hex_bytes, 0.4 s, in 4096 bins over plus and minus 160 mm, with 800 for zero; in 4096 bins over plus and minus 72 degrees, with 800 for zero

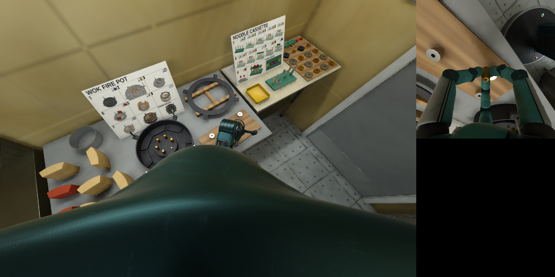R 126 734 324, 0 100 1, -66 0 -75, 12, tips 0 -14 150, 13 7 150, -12 7 150. Base. Camera 802, 0 91 41, 100 0 0

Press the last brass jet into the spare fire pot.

C6793A6E1807805A51E5E8008637A878F7C17768737B3781800800800
